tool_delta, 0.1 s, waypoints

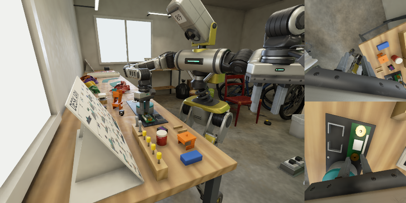R -44 309 738, 0 100 0, -68 0 -73, 29. L 309 143 360, 0 100 0, -95 0 31, 38. Base. Camera 352, 0 32 95, 100 1 0

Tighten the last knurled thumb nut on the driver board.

R500500500500500491490 L500500500500500500500 B500500500
